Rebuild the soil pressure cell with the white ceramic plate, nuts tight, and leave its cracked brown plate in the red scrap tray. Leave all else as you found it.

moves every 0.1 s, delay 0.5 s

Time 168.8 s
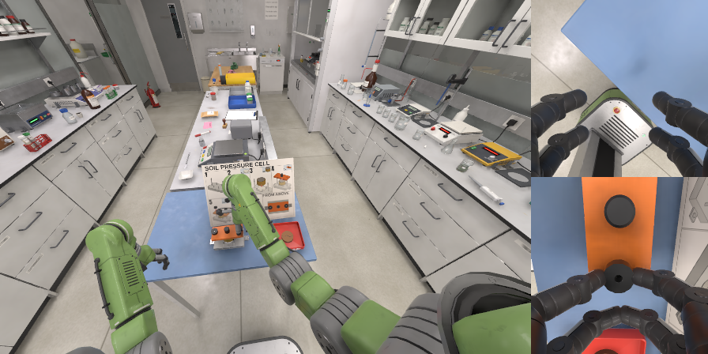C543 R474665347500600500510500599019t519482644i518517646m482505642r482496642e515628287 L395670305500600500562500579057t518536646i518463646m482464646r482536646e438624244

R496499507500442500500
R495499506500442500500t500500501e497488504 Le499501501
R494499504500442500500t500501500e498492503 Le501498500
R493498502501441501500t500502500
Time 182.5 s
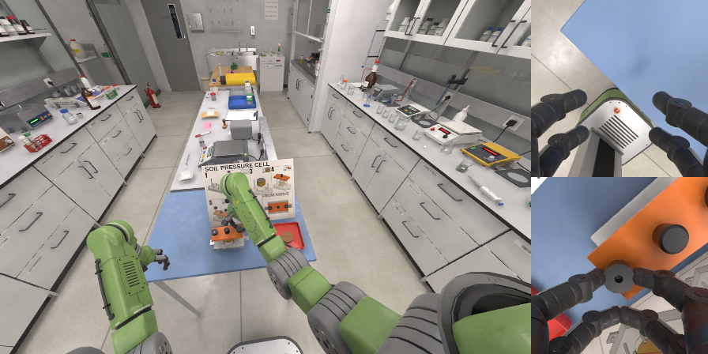C543 R472666351500600500427500568019t519483645i518517646m482505641r482496642e514626289 L395671305500600500562500579057t518536646i518463646m482464646r482536646e438625244

R501498499500499501500t500499500i500501500m500501500r500499500
R501497504499468500500t500499500i500501500r500499500
R500498507499449500500t500499500i500501500m500501500r500499500
R498499507500442500500t500498500i500501500m500501500r500499500
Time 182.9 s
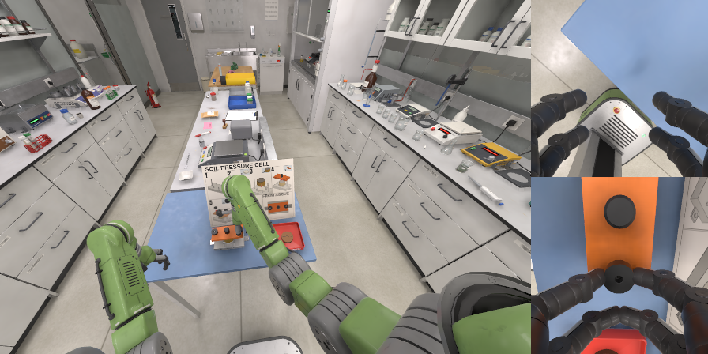C543 R473666347501600500503500600019t519483645i518517646m482505641r482496642e515629287 L395671305500600500562500579057t518536646i518463646m482464646r482536646e438625244

R497499507500441500500t500498500i500502500m500502500r500498500
R495499506500442500500
R494499504500442500500m500506501r500495501
R493499501500442500500i500501500m500510503r500490503
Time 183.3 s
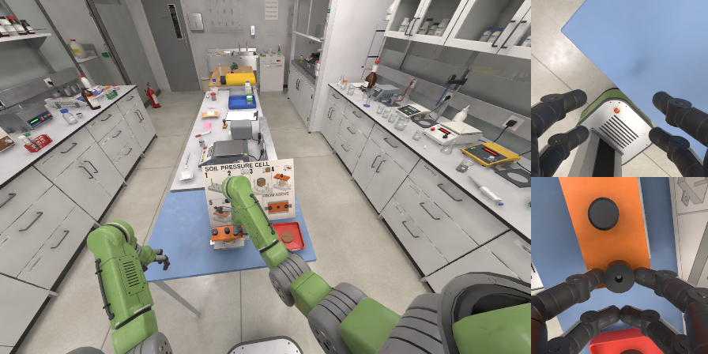C543 R473666348500600500486500599025t519479646i518520647m482507642r482493643e514627288 L395671305500600500562500579057t518536646i518463646m482464646r482536646e438625244

R493499500500442501500t500504501i500495500m500505504r500495504
R493500499500442501500
R495501498500453500500t500504500i500495500
R497501498501476500500t500507497i500490496m500492497r500509496
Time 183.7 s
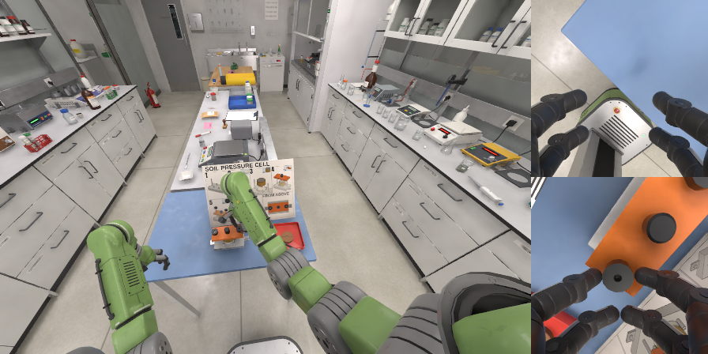C543 R471666351500600500415501552028t519477646i518522647m482509642r482491643e513624290 L395671305500600500562500579057t518536646i518463646m482464646r482536646e438625244

R500500498501493500500t500525487i500464480m500468481r500533480
Rt500539475i500449461m500453462r500547461
Rt500541472i500447456m500459463r500541463
R503498499500512501500i500447456m500459464
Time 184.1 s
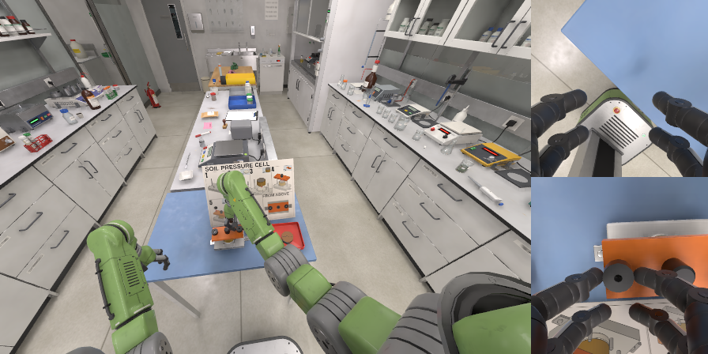C543 R468666352500600500405500470024t519480647i518519647m482516646r482485647e511621291 L395671305500600500562500579057t518536646i518463646m482464646r482536646e438625244

R506498500500534501500t499540473r500540465
R508498500500551500500i500446455r500541464
R509498498500557500500i500446454m500458463
R509498497500557500500
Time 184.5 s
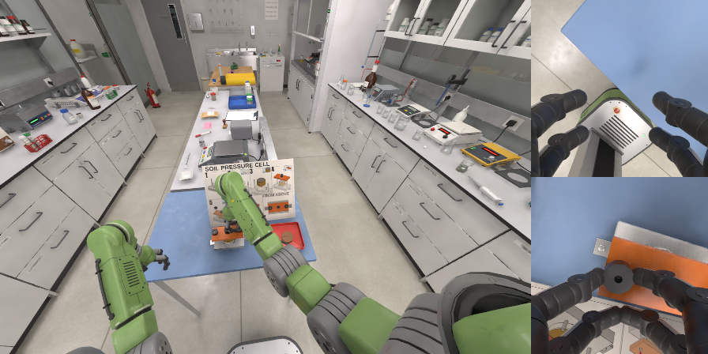C543 R467666352500600500409500458019t519482645i518517646m482505641r482496641e511622290 L395671305500600500562500579057t518536646i518463646m482464646r482536646e438625244

R508498495500557500500
R507498494500557500500
R506498492500558500500i500447456m500459464r500540464
R505498492500558500500
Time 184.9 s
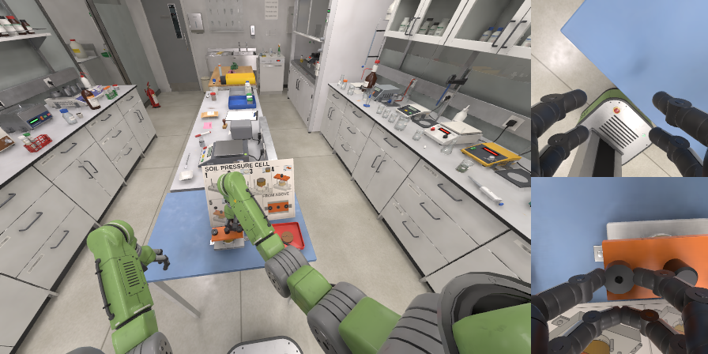C543 R470666352500600500402500522019t518483645i518517645m482505641r482496641e512624290 L395671305500600500562500579057t518536646i518463646m482464646r482536646e438625244

R503498491500557501500
R501498492500547501500t501524488i500465481m500474483r500526483
R501498495500527500500t500502499i500496499m500497499r500503499
R501497500500499500500t500499500i500501500m500501500r500499500
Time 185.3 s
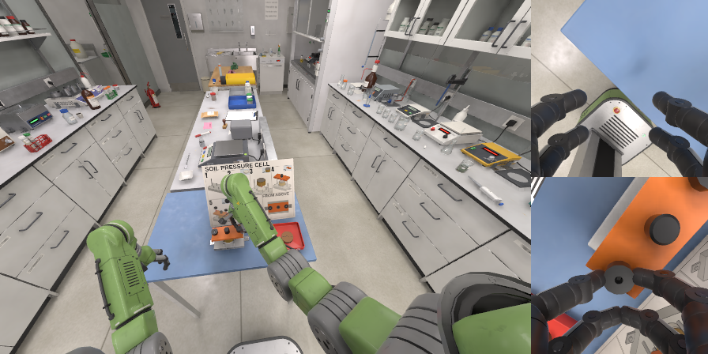C543 R473666350500600500444500583019t518483645i518517645m482505641r482496641e514627288 L395671305500600500562500579057t518536646i518463646m482464646r482536646e438625244

R501497504500468500500t500499500i500501500
R500498507500449500500t500499499i500501499m500501499r500499499
R499499507500442500500t500499500i500501500m500501500r500499500
R497499507500441500500t500498500i500502500m500501500r500498500
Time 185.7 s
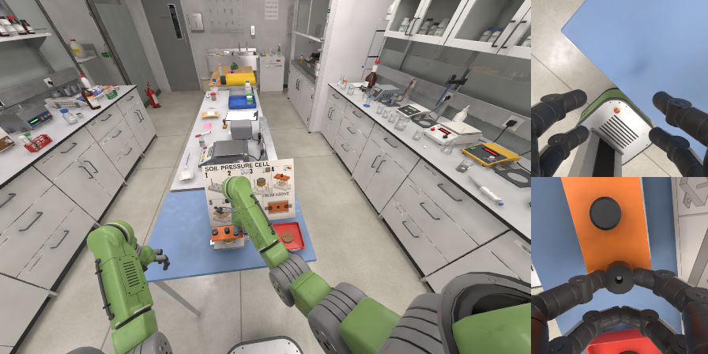C543 R473666347500600500515500599019t518482645i518518646m482506642r482496641e515629287 L395671305500600500562500579057t518536646i518463646m482464646r482536646e438625244

R496499506500442500500m500501500r500499500
R494499504500442500500i500501500
R493499502500442500500m500508502r500492502
R492499500500442500500t500503501i500496500m500506504r500493505
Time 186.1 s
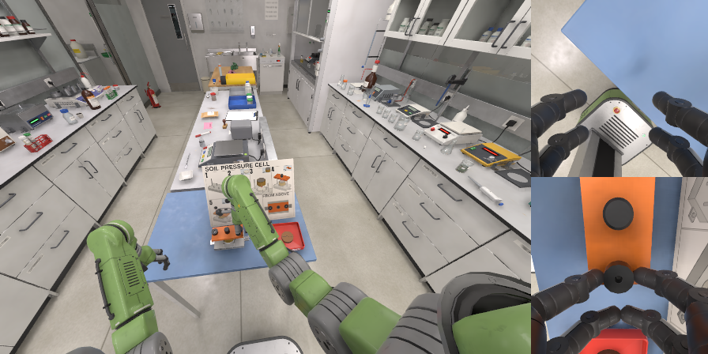C543 R473666350500600500455500589025t518479645i518520646m482508642r482493642e514627289 L395671306500600500562500579057t518536646i518463646m482464646r482536646e438625244

R493501498500442500500t500508501m500504504
R495501498500453500500t500503501
R497500498500475500500t500505498i500491497m500493498r500508497
Rt500523488i500465481m500468481r500533480e500495499 Le499501501
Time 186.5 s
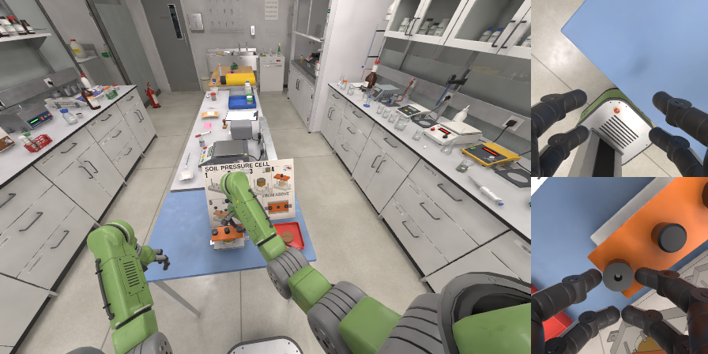C543 R470666352500600500405500532028t518477646i518522646m482509642r482492642e512623291 L395671305500600500562500579057t518536646i518463646m482464646r482536646e438625244

Rt500538476i500449462m500453462r500547461
Rt500539474i500449459m500459464r500540464
Rt500540474i500449459r500540466
R501498499500501500500i500448459
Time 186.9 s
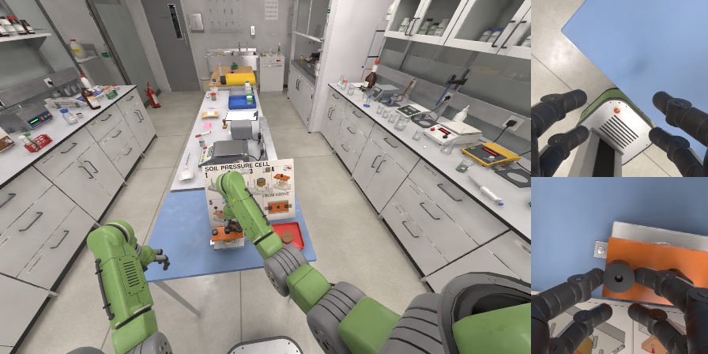C543 R467666352500600500409500458023t518480647i518519646m482514646r482487646e511621291 L395671306500600500562500579057t518536646i518463646m482464646r482536646e438625244

R504498500500517500500i500448458m500459465r500540466
R507498500501540501500i500448459
R509498500501554501500
R510498498500557500500t501538475i500449460m500460466r500539467
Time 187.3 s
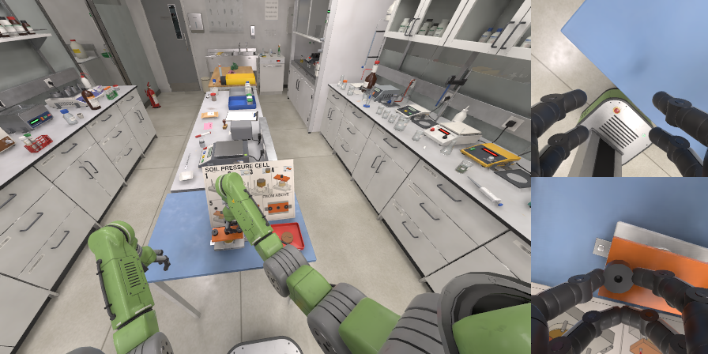C543 R467667352500600500409500458019t518482645i518517645m482505641r482496641e511621290 L395672305500600500562500579057t518536646i518463646m482464646r482536646e438626244

R509498496499558500500
R508498495500558500500
R507498493500557500500
R506498492500557500500
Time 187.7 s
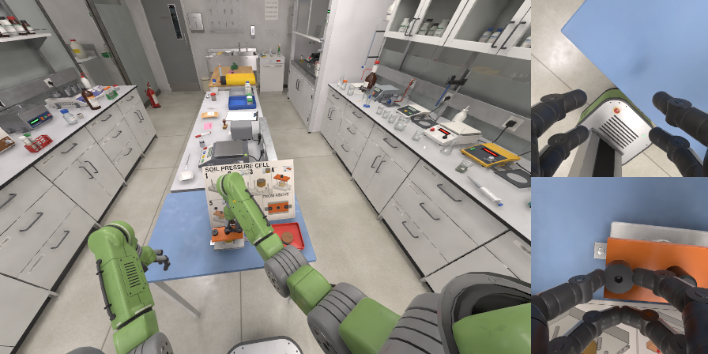C543 R469667352500600501400500496019t518482645i518517645m482505642r482496641e513623290 L395672305500600500562500579057t518536646i518463646m482464646r482536646e438626244

R504498491500557500500
R502498490500557500500t500535479i500452466m500463471r500536471
R501498493500542501500t500517493i500475489m500481490r500519490
R500498496500520501500t500499500i500499500m500499500r500501500
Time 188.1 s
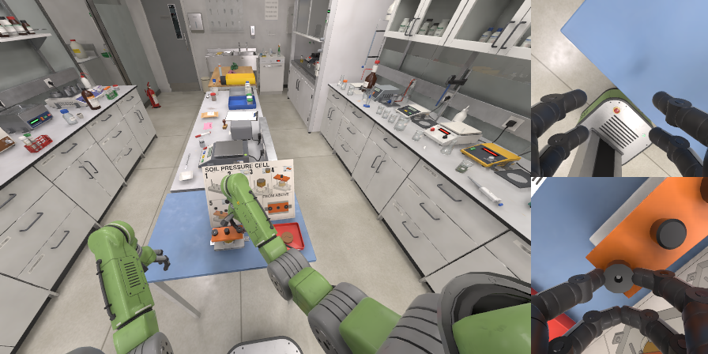C543 R472667351500600501432500573019t519482645i518517645m482505642r482496641e514626288 L395672305500600500562500579057t518536646i518463646m482464646r482536646e438626244

R500497501500489500500t500499500i500501500m500501500r500499500
R500497505500460500500t500499499m500501499r500499499
R500498507500445500500t500499499i500501499m500501499r500499499
R499500507500442500500t500498500i500502500m500502500r500498500
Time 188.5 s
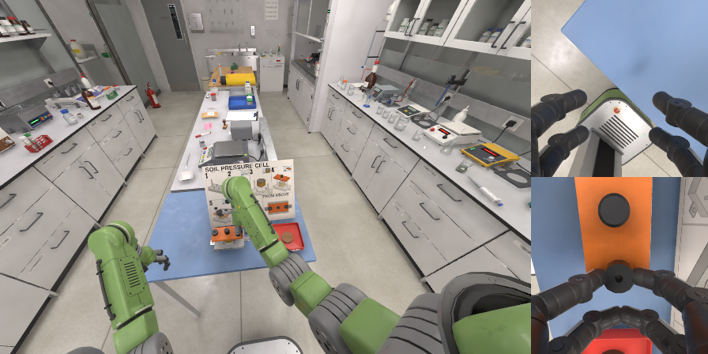C543 R474667347501600500508500600019t519482645i518517645m482505642r482496641e515629287 L395672305500600500562500579057t518536646i518463646m482464646r482536646e438626244

R497500506500442500500t500498500i500502500
R495499505500442500500m500501500r500499500
R493499503500442500500m500506501r500494501
R493499502500442500500t500498501i500501501m500507504r500492505
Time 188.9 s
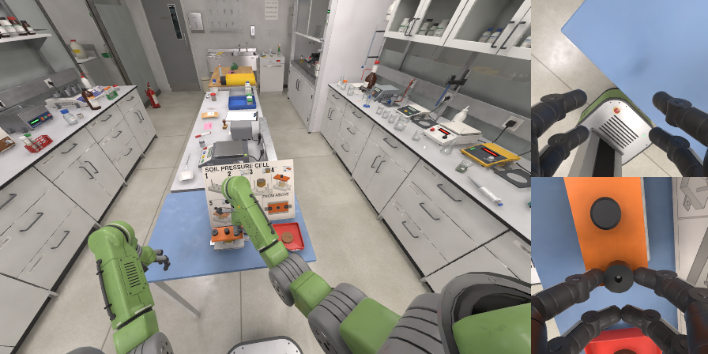C543 R473667349500600500479500598025t519479645i518520646m482508643r482494642e515627288 L395672305500600500562500579057t518536646i518463646m482464646r482536646e438626244

R493499500500442500500t500504502i500497501m500504504r500494505
R492500498500443500500t500509501r500497503
R495501498500459500500t500505500i500495500
R499500498500482501500t500503499i500496499m500498499r500503499
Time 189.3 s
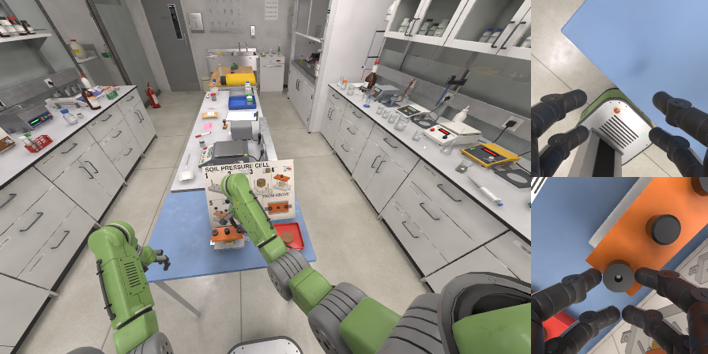C543 R471667352500600500412500547028t519477645i518522646m482510643r482492642e513624290 L395672305500600500562500579057t518536646i518463646m482464646r482536646e438626244

R500499499t500516493i500478490m500479490r500522490
Rt500528486i500463479m500464478r500536478
Rt500532482i500457473m500464475r500537474
R501498499501504500500t499531483i500459475m500469479r500531478
